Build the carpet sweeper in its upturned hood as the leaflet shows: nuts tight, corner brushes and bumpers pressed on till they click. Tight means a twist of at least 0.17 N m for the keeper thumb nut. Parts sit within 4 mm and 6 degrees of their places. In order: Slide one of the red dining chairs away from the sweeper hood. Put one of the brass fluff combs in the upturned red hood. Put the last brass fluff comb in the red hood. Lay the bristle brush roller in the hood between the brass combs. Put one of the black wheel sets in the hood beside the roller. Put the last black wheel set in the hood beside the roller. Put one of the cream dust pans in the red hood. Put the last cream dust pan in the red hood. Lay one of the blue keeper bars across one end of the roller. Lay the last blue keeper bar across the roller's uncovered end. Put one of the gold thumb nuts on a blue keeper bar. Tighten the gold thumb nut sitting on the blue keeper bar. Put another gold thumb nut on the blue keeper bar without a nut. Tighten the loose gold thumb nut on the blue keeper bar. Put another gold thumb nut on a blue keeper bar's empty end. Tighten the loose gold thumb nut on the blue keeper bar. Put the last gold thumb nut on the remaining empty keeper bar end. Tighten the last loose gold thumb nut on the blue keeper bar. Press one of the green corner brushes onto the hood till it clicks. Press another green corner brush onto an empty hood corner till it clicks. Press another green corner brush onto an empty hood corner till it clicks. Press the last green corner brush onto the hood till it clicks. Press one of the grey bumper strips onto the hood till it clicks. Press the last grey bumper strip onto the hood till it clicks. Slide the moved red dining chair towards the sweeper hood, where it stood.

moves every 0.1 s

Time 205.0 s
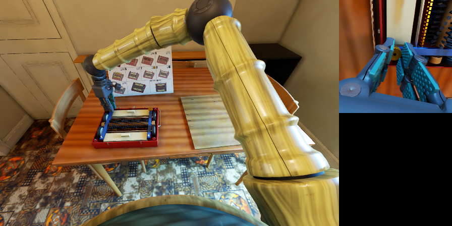C545 R418631387499600496481495402016e525525356 E492544

R516505497501500500500
R511505495509500497500
R498503495513500496500e485480486
R487503499511500497500
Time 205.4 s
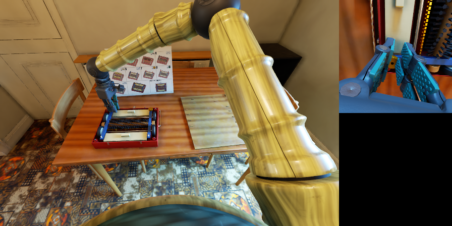C545 R421631386501600505481505402015e525519353 E492544

R476504504506500498500
R472504507500500499500
R477505507493500501500
R489506507489500503500
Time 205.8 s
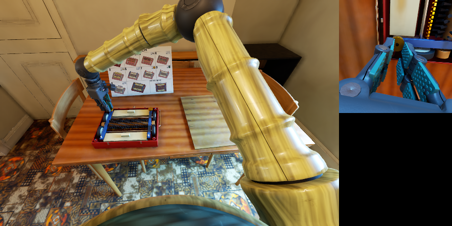C545 R412631387502600505481505402016e516523352 E492544

R502505504488500504500
R514504500490500504500
R523504496494500502500e529505510
R528505493500500500500e527494504
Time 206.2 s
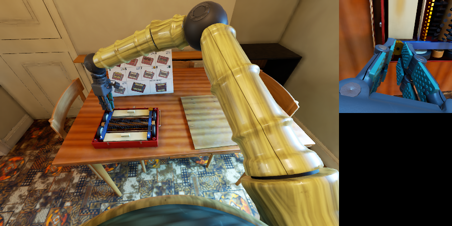C545 R416631388498600490481490402015e524529357 E492544

R523505493507499499500
R512505493511499498500
R498504496513500497500
R487503500511500497500
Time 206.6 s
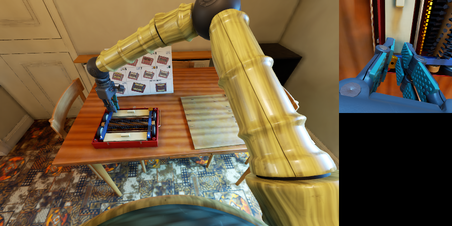C545 R421631386500600505482505402016e525519353 E492544

R476504503506500498500
R473504507500500499500e476514500
R478505507493500501500e488526510
R489506507489500503500e501529515
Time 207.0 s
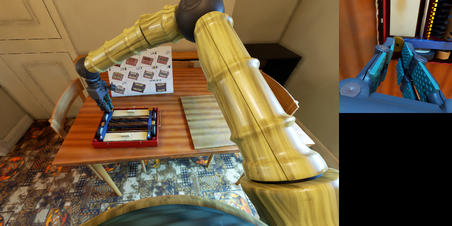C545 R412631387502600505482505402016e516523352 E492544

R502505504488500504500e513525516
R513504501490500503500
R524504496494500502500
R528504493500500501500
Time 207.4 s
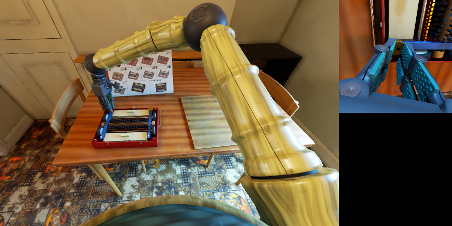C545 R416631388498600490481490402016e524529357 E492544

R523504492507500499500
R512505493511500497500e501478490
R498504496513500497500
R486503499511500497500
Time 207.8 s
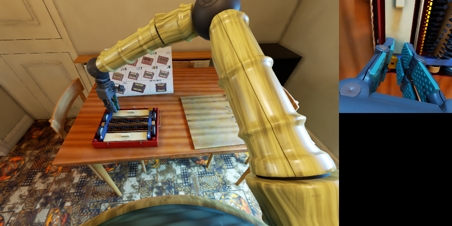C545 R421631386500600506481506402016e525519353 E492544

R476504503
R473504507499500499500
R478504508493500501500
R488505507489500503500
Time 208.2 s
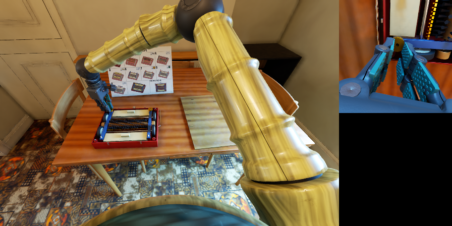C545 R412631387502600505481505402016e516523352 E492544

R501505504487500504500e515528517
R514504501490500503500e524519515
R525504496495500502500
R527504493500500501500
